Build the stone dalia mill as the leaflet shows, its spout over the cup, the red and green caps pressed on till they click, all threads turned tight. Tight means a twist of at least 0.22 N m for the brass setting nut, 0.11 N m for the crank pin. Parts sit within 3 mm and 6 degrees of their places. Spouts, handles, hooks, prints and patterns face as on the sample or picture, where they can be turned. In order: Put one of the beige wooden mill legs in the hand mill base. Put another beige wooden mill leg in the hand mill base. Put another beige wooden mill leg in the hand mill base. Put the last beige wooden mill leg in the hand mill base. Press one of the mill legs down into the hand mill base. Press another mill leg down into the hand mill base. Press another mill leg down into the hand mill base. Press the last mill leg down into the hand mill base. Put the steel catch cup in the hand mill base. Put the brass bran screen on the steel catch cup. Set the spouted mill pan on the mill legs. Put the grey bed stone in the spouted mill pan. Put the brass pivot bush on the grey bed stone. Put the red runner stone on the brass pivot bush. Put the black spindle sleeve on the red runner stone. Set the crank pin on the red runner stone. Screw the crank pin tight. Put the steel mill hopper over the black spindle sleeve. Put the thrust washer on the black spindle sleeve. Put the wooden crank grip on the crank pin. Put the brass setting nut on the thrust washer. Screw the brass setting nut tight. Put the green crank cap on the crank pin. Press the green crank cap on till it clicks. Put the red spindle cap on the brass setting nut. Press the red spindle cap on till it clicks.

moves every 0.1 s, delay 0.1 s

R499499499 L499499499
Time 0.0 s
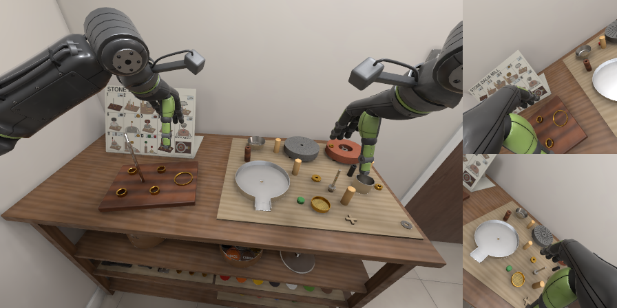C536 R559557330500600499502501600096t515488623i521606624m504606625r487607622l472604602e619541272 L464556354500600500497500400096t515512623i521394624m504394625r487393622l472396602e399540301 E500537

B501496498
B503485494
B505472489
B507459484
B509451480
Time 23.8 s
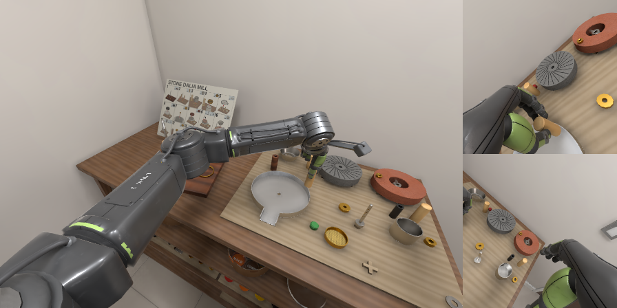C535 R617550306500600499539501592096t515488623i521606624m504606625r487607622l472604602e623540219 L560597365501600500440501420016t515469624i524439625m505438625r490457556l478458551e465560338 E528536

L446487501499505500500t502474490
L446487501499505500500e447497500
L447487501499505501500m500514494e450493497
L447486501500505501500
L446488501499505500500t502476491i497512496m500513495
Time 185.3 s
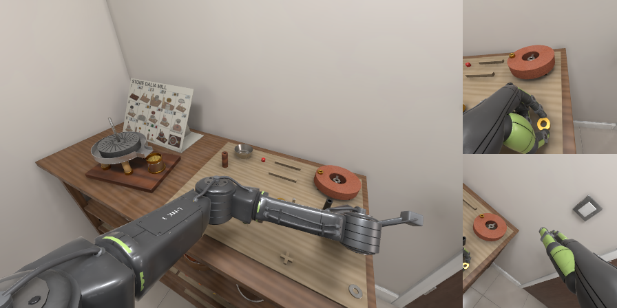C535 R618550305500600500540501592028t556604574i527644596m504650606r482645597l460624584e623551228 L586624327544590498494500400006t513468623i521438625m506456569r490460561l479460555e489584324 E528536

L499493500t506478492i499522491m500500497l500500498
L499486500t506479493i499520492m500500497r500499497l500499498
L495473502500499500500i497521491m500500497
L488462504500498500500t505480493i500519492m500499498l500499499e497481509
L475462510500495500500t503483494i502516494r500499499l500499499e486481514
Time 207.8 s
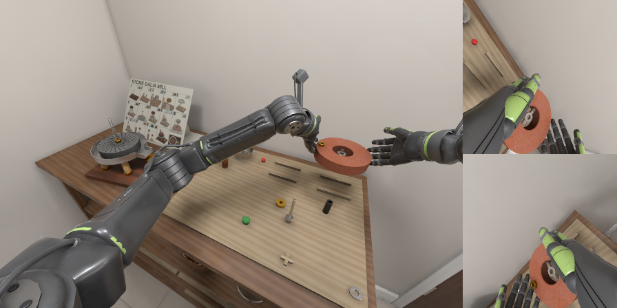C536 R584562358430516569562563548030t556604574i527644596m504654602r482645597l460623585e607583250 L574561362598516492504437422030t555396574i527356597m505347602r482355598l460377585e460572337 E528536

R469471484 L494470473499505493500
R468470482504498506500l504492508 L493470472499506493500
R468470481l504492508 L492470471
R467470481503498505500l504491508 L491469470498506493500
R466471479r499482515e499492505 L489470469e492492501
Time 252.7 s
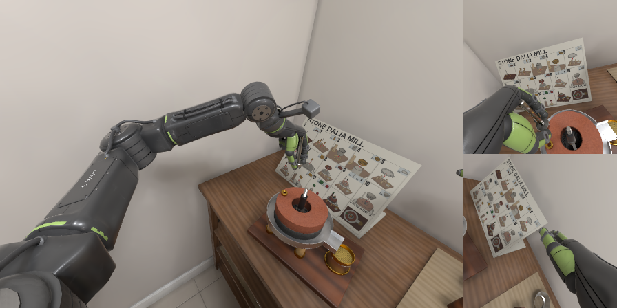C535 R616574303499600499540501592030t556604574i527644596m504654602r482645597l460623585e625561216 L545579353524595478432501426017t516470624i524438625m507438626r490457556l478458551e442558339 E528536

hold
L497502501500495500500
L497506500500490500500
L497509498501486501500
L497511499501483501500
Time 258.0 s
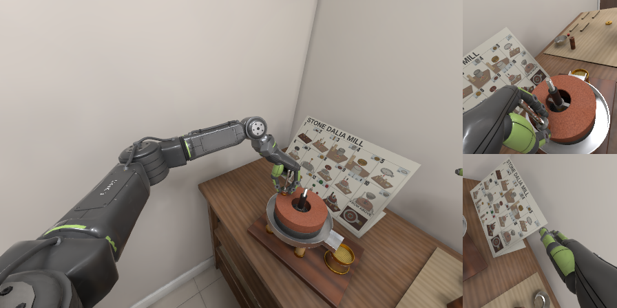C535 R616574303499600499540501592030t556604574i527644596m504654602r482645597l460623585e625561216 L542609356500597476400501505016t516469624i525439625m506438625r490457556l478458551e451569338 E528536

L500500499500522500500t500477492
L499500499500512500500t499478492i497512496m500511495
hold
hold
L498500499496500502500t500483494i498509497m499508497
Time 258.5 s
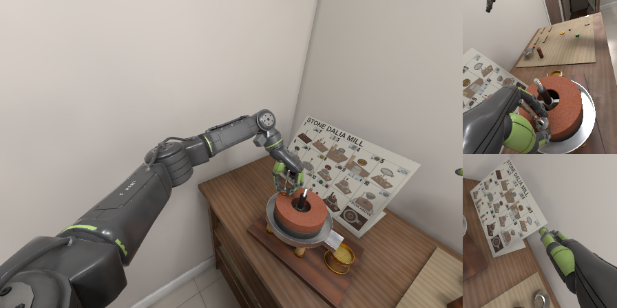C535 R616574303499600499540501592030t556604574i527644596m504654602r482645597l460623585e625561216 L542609356492597477408501538017t515469624i524438625m507438626r490457556l478458551e463568338 E528536

L498500500493497504500t500494499i499503499m500503499
L498500500494488503500t501501500i500499500m500499500
L497500499498477501500t501504500i500497500m500498500e472501504
L496500499500466501500t501505500i500495500m500495500
L495499499500457500500t500505500i499494500m500494500r500502504l500502504
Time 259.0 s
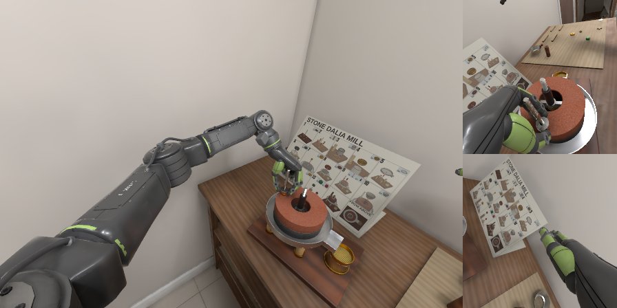C535 R616574303499600499540501592030t556604574i527644596m504654602r482645597l460623585e625561216 L541609356495595469401499515022t515472624i524436626m506435626r490457556l478458551e454569338 E528536

L496499498500457499500t500503500m500496499r500501504l500501503
L498498497501461499500t500501500i500498500r500502507l501502506
L499498497500463500500m500501500
L499498497500463500500m500501500r500500504l500500503
L499499498500463500500r500500502l500500502
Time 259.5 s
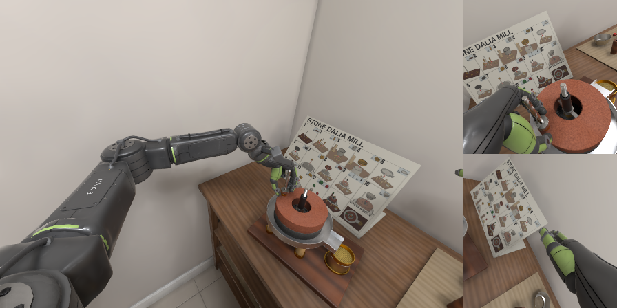C535 R616574303499600499540501592030t556604574i527644596m504654602r482645597l460623585e626561216 L541609356517595474417500444030t515476624i524431626m506431625r490460563l479461557e437565338 E528536

L499499498500463500500r500500502l500500502
L498499498500460500500
L499498498501456500500r500500502
L500498497501453500500
L501499497500451500500
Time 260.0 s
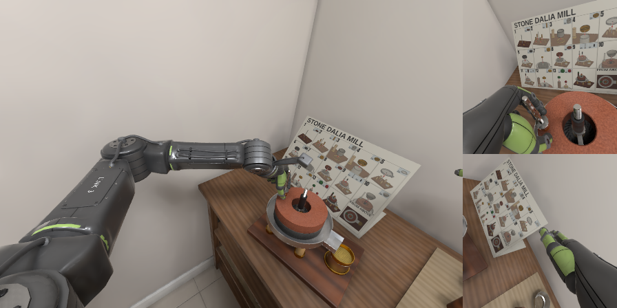C535 R616574303499600499540501592030t556604574i527644596m504654602r482645597l460623585e626561216 L542609355530595490468500405030t515476624i524431626m506431625r490460565l478461559e442565338 E528536

L501499497500450500500e553504500
L500499497501454500500
L499499498501472501500
L499499499500490501500
hold
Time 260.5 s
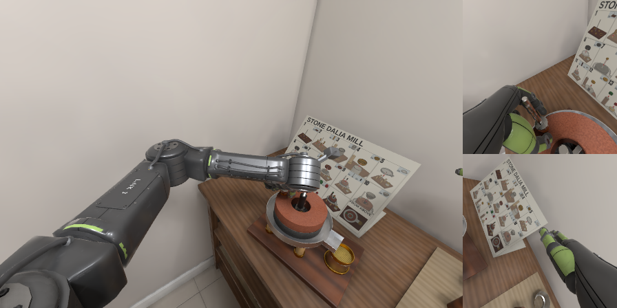C535 R616574303499600499540501592030t556604574i527644596m504654602r482645597l460623585e625561216 L542609355529595515545501411030t515476624i524431626m506431625r490459566l478461559e464568337 E528536

hold
hold
Li500502500m500501500
Lt500491500i500506500m500505500
L499499499500501500500
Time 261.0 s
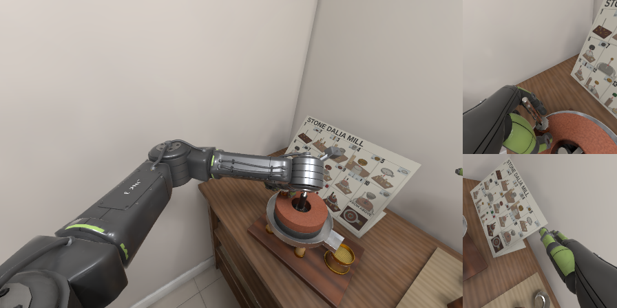C535 R616574303499600499540501592030t556604574i527644596m504654602r482645597l460623585e625561216 L542609355528595515545500411030t515476624i524431626m506431625r490459566l478461559e464568337 E528536

L498499499500502500500t500496500i500506500m500505500
L498499500500504500500t500501500i500501500m500501500
L498500500499512500500t501488496i499507498m500507497r500500498l501500499
L498500500499523500500t502474490i498513495m499512494r500500497l501500497
L498500501499535499500t503465484i497517493m499517492e460494503
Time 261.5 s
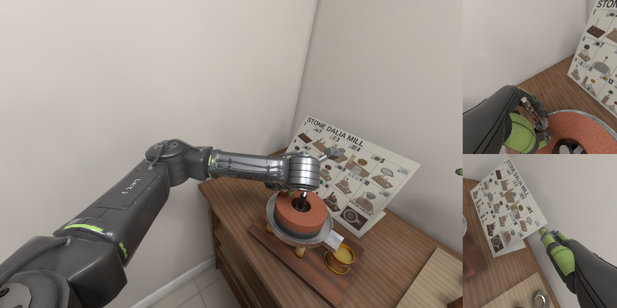C535 R616574303499600499540501592030t556604574i527644596m504654602r482645597l460623585e625561216 L542609355530595510533500406018t516469624i524437625m506435625r490459565l479461559e458567338 E528536

L497499502500545499500t503467485r500500497
L497499502500549499500i497516494r500500497l500500498
L498499502499549500500l501500498e465493497
L499499502499544500500r500500497l501499498
L499499502500539499500t502468486l500499498e487494498
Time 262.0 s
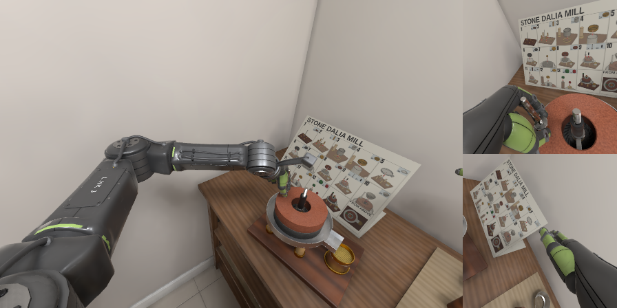C535 R616574303499600499540501592030t556604574i527644596m504654602r482645597l460623585e626561216 L542609355527595484452499412016t517468623i524438625m506436624r490460561l479461555e439564338 E528536

L499499502500537499500
L500499502500536499500t502469486r500499497l500500498
L500499502499535499500t501470487i497515495m500515494l500499498
L501499502499537500500t501471487
L501499501500541500500t501472488r499499499l500499499
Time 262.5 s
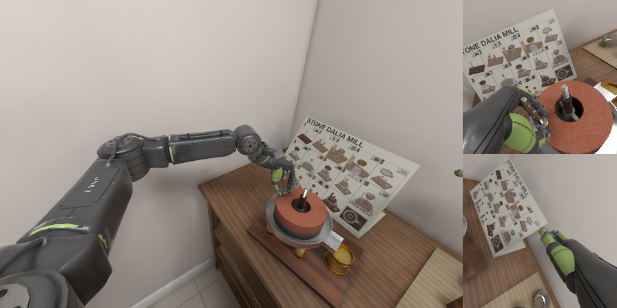C535 R616574303499600499540501592030t556604574i527644596m504654602r482645597l460623585e625562216 L542610356514595472411500455016t517468624i524438625m506436624r490459558l479459552e439565338 E528536

L501499500499543499500t500473489i497514495m499514494
L501499499499543500500t500474489i497513495r500499499
L501499499500541500500t500475490m499513495r500499499
L501499499500528500500
Lt500474489r500499499
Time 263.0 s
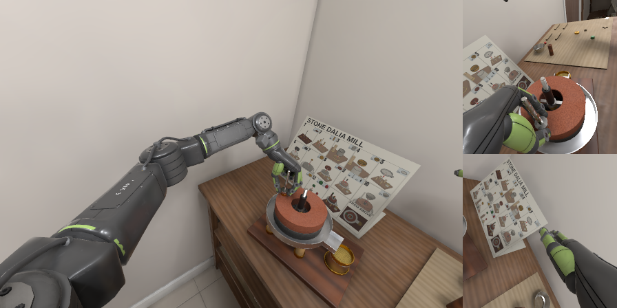C535 R616574303499600499540501592030t556604574i527644596m504654602r482645597l460623585e625561216 L542610356489595470406500534016t516468624i524438625m506436625r490458556l478458551e467568337 E528536

L499499499500503500500
hold
Lt500472488i498514495m500514494
Lt500479492i498511496m500511496
L499498499500499500500t500491498i499504499m500505499
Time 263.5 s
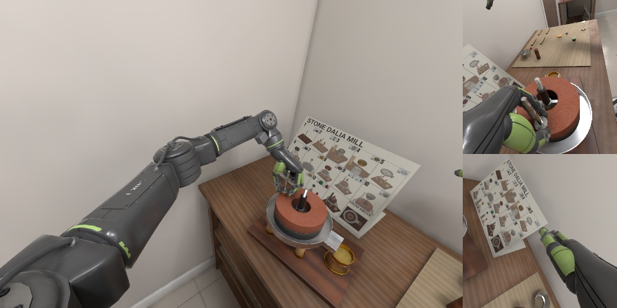C535 R616574303499600499540501592030t556604574i527644596m504654602r482645597l460623585e625561216 L542610356488595471408500539016t516468624i524438625m506436625r490457556l478458551e468567337 E528536

L500497499499498500500t500501500i500499500m500499500
L499497500499490500500t500502500i500497500m500497500
L498498500500479500500t500504500i500495500m500495500
L496499499501467500500t500502499m500496500
L496499498501458500500m500499500e447500502
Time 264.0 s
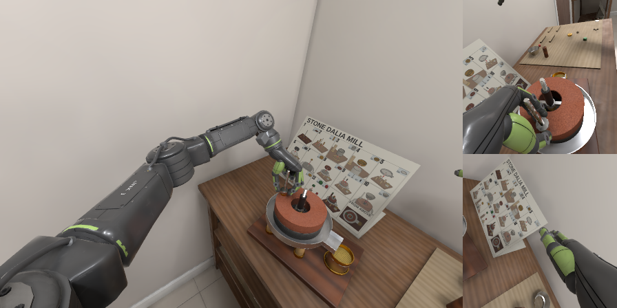C535 R616574303499600499540501592030t556604574i527644596m504654602r482645597l460623585e625561216 L542609356494595468402500518025t516473624i524434625m506432625r490457556l478458551e455569338 E528536

L496499498500456499500t500501500r500500501e453494500
L497498498500460499500t500502500i500499500r500501502l501502503
L498498497500462499500m500499500r500502506l501502506
L499499497499463500500t500501500i500499500m501499500r500501504
L499500497499464500500r500503504l500501502e493497499
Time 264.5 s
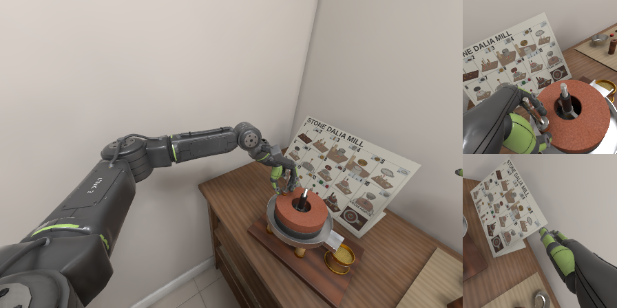C535 R616574303499600499540501592030t556604574i527644596m504654602r482645597l460623585e626561216 L542609356515595473412500452028t516475624i524432625m506432625r490458558l479460554e439565338 E528536

L499499498500463500500r500502503l500500502
L498499498500460500500r500502503
L499498498501457500500r500500502l500500503
L500498497501453500500r500500502
L501498497501451500500r500499501e545504503
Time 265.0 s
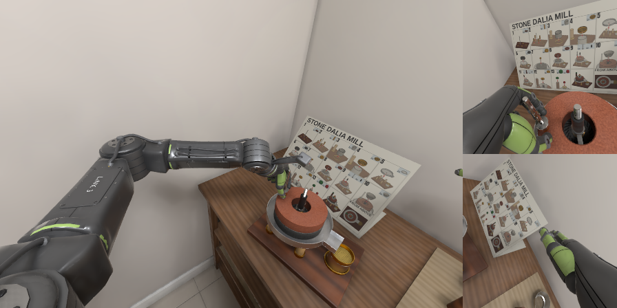C535 R616574303499600499540501592030t556604574i527644596m504654602r482645597l460623585e626561216 L542609355530595489466500406029t516475624i524432625m507431625r490461564l479461558e441565338 E528536

L501498497500450500500r500499501
L501499497500451500500r500499501e555502497
L500499498500467501500
hold
L497499499500497501500
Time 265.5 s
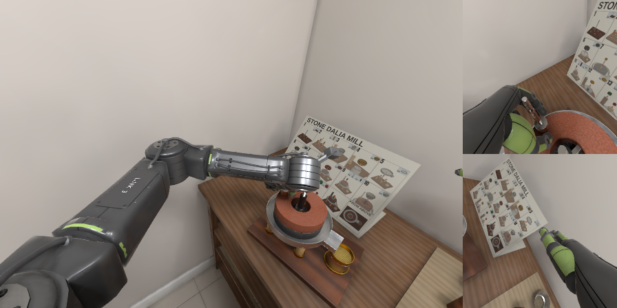C535 R616574303499600499540501592030t556604574i527644596m504654602r482645597l460623585e625561216 L542609355529594515544500410029t516475624i524431625m507431625r490460566l478461559e463566338 E528536

hold
hold
L500500500500501500500t499497501i500505500m500504500
L500499500500502500500t499491501m500505500
Lt500494500i500505500
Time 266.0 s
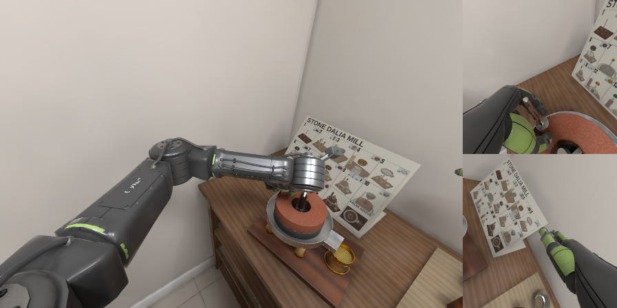C535 R616574303499600499540501592030t556604574i527644596m504654602r482645597l460623585e625561216 L542609355528595515546501411026t515474624i524434625m507433625r490460566l478461559e465566337 E528536

L498499499500503500500t500495500i500505500m500499500
L498499500500512500500t501494498i499504499m500504499
L498499500499523500500t502480493i498510497m499511496r500500498l501500498
L497499501499536499500t502475490i498512495m499514494r500500497
L497500502499545499500m499513495l501500497e451495501
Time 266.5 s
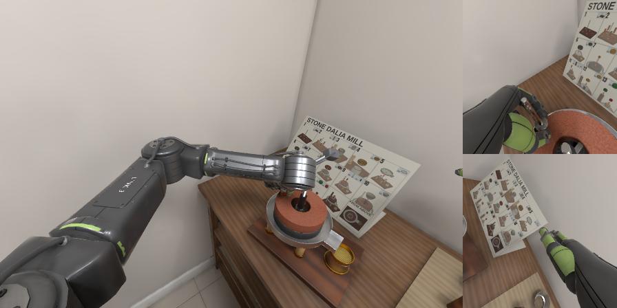C535 R616574303499600499540501592030t556604574i527644596m504654602r482645597l460623585e625561216 L542609355530595510529500404018t516469624i524437625m506435625r490460566l479461559e459566338 E528536

L498499502500549500500t502474489i498513495m500514494r500500497
L498499502500548500500t502470487i498514495m500515494r500500497l501500497
L499500502499545499500t502467485i497516494m500517493e475493497
L499500502499540499500r500500497l500500498
L499499502499537499500t502468485i497515494l500500498
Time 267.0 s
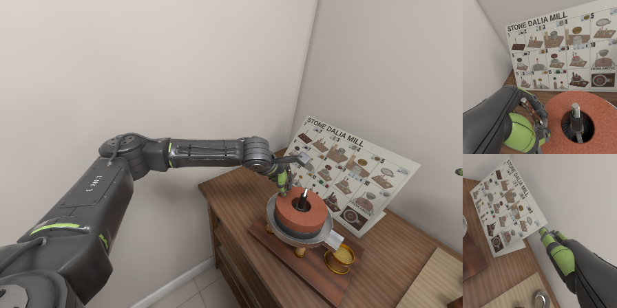C535 R616574303499600499540501592030t556604574i527644596m504654602r482645597l460623585e626561216 L542609355527595483447500415016t516467624i524438625m506435625r491460561l480461555e439563338 E528536

L500499502500536499500t502469486m499516493r499500497l500500498
L500499502500535499500
L501499502500537500500t501470487i497513495m499515494r499499498l500499499e523517501
L501499501499541500500t501471487l500499499e537522501
L501499501499542500500t501472488m499514494
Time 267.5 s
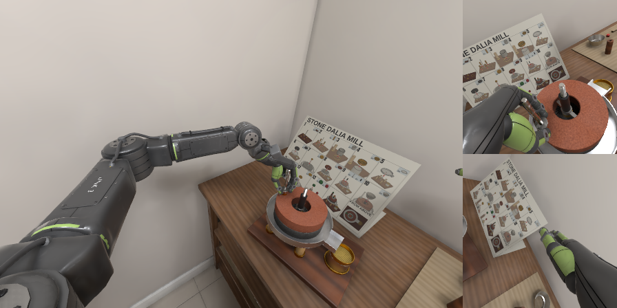C535 R616574303499600499540501592030t556604574i527644596m504654602r482645597l460623585e626561216 L542609356510595471405500468016t516468624i524438625m507435625r490460558l479460552e442566338 E528536

L502499500499542500500r500498499l500499499
L502499500499540500500t500472488
L501499499499529500500l500499499
Lr500499499
hold
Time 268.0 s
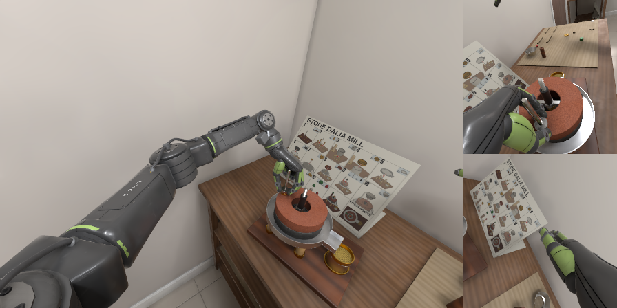C535 R616574303499600499540501592030t556604574i527644596m504654602r482645597l460623585e625561216 L542609356489595470407500536016t516468624i523438625m507436624r490458556l478459551e467569337 E528536

hold
L499498499t499480493i499509497m499510497
L499498500499497500500t500495499i500502500m500503500
L499499500500488500500t500502500i500498500m500499500
L498499500500477500500t500503500i500496500m501496500
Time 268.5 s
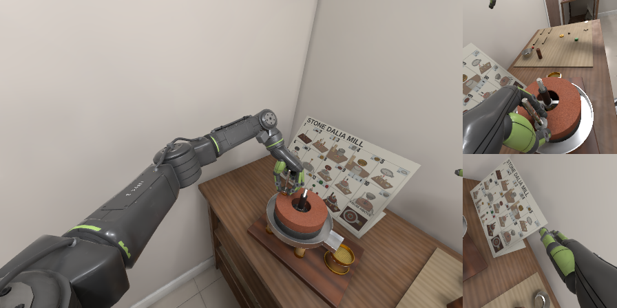C535 R616574303499600499540501592030t556604574i527644596m504654602r482645597l460623585e625561216 L542609356489595470406500534018t516469625i523437625m506435625r490457556l478459551e465569337 E528536

L497499500500465500500t500504499i499495499m500495499e453505503
L496499499500457500500i500497500
L496499497500458499500i500499500m500501500
L497499497500461499500t500502500m500501500r500502503l500501503
L498498497500463499500i500499501m500501501r500502506
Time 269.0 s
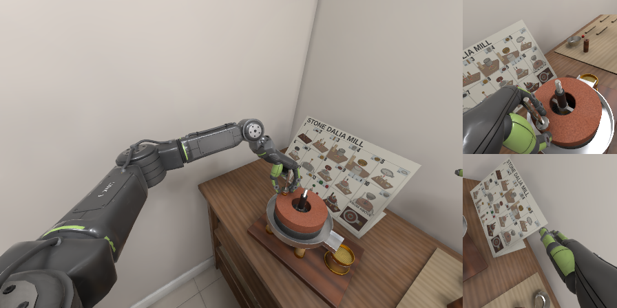C535 R616574303499600499540501592030t556604574i527644596m504654602r482645597l460623585e626561216 L542609356508595469403500475027t516474624i523433625m507431624r490457556l478459551e445570338 E528536

L499499497500463500500l501502503
L499499497500462500500r500500504l501501504
L499499497500461500500t499500501i501500500r500500504l501501504
L499499498500457500500r500500504
L500498498500454500500r500500502
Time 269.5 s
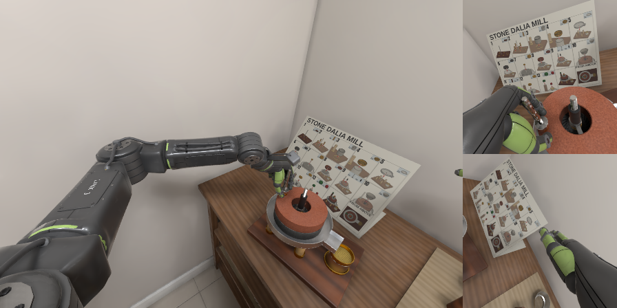C535 R616574303499600499540501592030t556604574i527644596m504654602r482645597l460623585e625561216 L542609356526595482442500419029t516475624i523432626m507432625r490459563l479461556e438567337 E528536

L500498497501452500500r500500502l500500502
L500499497501450500500e547503502
L501499497500449500500
L500498498500457501500
L499499498500476501500
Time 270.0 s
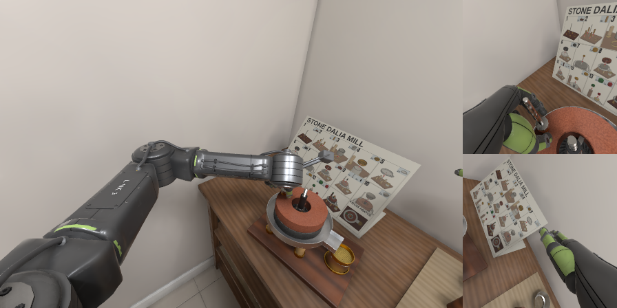C535 R616574303499600499540501592030t556604574i527644596m504654602r482645597l460623585e625561216 L543609356532594509527500404028t515475625i524432626m507432625r490460566l479461559e458569338 E528536

hold
hold
hold
hold
hold
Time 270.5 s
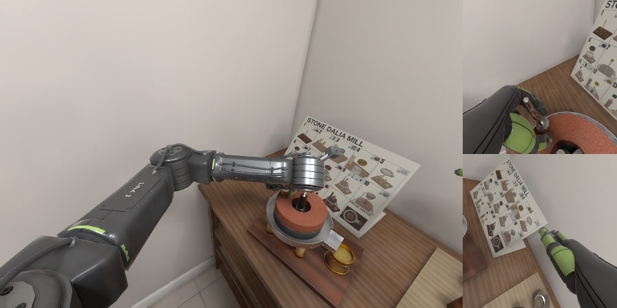C535 R616574303499600499540501592030t556604574i527644596m504654602r482645597l460623585e625561216 L542609356529595515546501411028t515475625i524432626m507432625r490459566l479461559e465570337 E528536

L500499499
L500499499
hold
hold
L498499500500501500500t500495500i500505500m500504500
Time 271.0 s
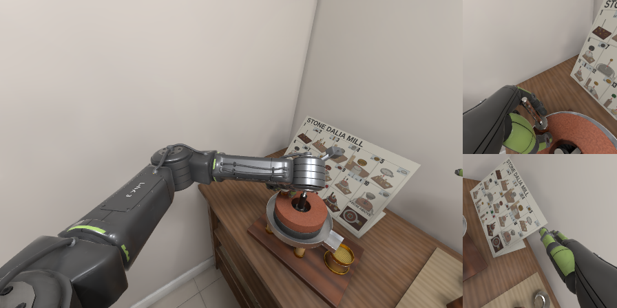C535 R616574303499600499540501592030t556604574i527644596m504654602r482645597l460623585e625561216 L543609356528595515546501411028t515475625i524432626m507432625r490459566l479461559e465570337 E528536

Lt500493500i500506500m500505500
L499499500500502500500i500506500m500505500
L499499499500504500500t500497499i499502499m500502499
L499499499500512500500t501486495i499506498m499507497r500500498l500500499
L498500500500523500500t502476491i498511496m499512495r500500497l501500497
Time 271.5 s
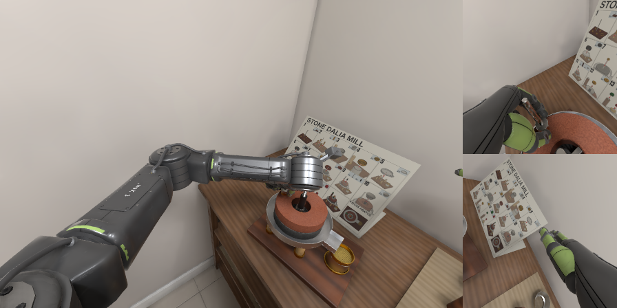C535 R616574303499600499540501592030t556604574i527644596m504654602r482645597l460623585e625561216 L543609356529595513538501407019t515469624i524436625m506434625r490459566l478461559e462570337 E528536

L498500501499535499500t503472488i498515495m499515494e460494504
L497499502499544499500t502475490i498513495m500514494r500500497
L497499502500549500500t502476491i498512496r500500497l501499498
L498500502500549500500t502473488i498513495m500515493l501499498
L499500502499544499500t503470486i497515494m499516493r500500497l500500498e476489498
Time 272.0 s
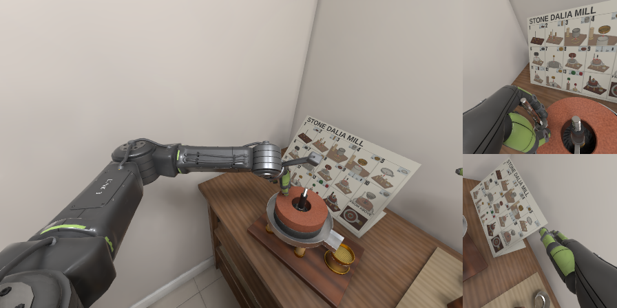C535 R616573303499600499540501592030t556604574i527644596m504654602r482645597l460623585e625561216 L543608356530595491468501405016t516468624i524438625m506435625r490460562l479460555e445568338 E528536

L499500502499539499500t502469485l500500498
L500499502500537499500r500500497l500500498
L500499502500536499500t502468485m500516493l500499498
L500499502499536500500
L501499502499537500500r500499498l500499499
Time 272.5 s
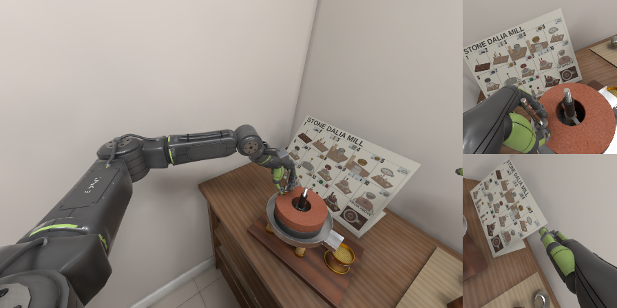C535 R617573303499600499540501592030t556604574i527644596m504654602r482645597l460623585e625561217 L542609356515595472411500455016t516468624i523438625m506436624r490460558l479460552e440566338 E528536

L501499502499540500500t502469486l500499499
L501499501499542500500t501470487i498514495m499515494
L502499501499542500500m499514494r499499499
L502499501499540500500
L501498500500529500500t500471487i498513495r499498499
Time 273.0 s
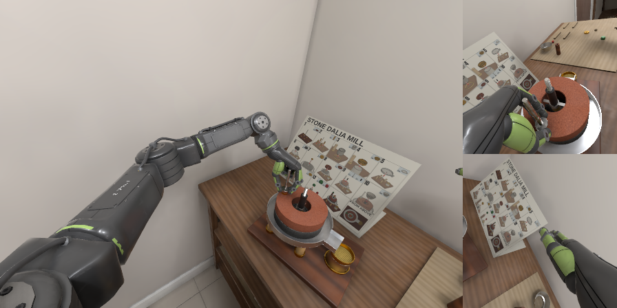C535 R617573303500600499540501592030t556604574i527644596m504654602r482645597l460623585e626561217 L543609357494595469402500521016t517468624i524438625m506436624r490458556l478459551e458569338 E528536

L500498499500513500500
Lt499472488
hold
Lt499475490i498511496m499512495
Lt500488496i499505498m500506498
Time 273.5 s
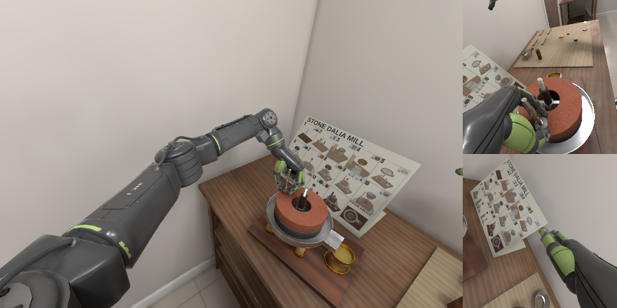C535 R616573303499600499540501592030t556604574i527644596m504654602r482645597l460623585e625561216 L543609357489595471408501539016t516468624i524438625m506436624r490457556l478458551e469567336 E528536

L499498499499498501500t501500500i500499500m501500500
L499498500499491501500t501503500i500497500m500498500
L498498500500481501500t500504500i500496500m500496500
L496498499500468500500i500496500m500496500
L495499498500458500500t500502500m500499500e445503502
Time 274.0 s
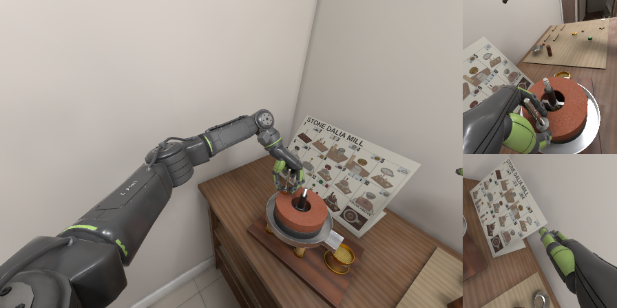C535 R616574303499600499540501592030t556604574i527644596m504654602r482645597l460623585e625561216 L543608357494595469402500519024t517472624i524435625m506432625r490457556l478458551e463568337 E528536

L495499497500457500500t500503500r500501501l500501501e452495500
L497499497500460499500t499502500m500501500r500501502l501502503
L499499497500462499500i499499500r500502506l501503503
L499499497500462500500
L499499497499463500500r500501504l500500502e493498499
